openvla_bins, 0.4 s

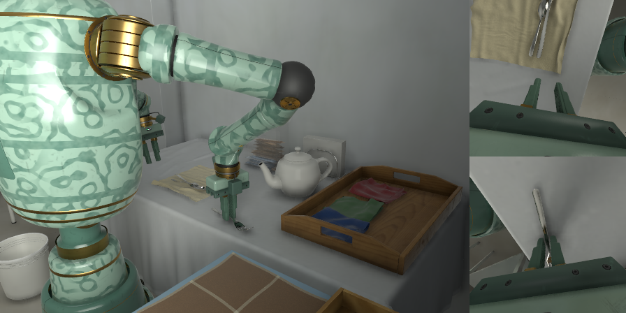R -16 160 1045, 3 94 33, 82 -22 53, 12. L -292 9 1348, 23 96 15, -68 27 -68, 28. Base. Camera 495, -5 -95 -31

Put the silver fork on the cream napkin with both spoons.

128 128 128 128 128 129 21 128 128 128 128 128 128 66 128 128 128
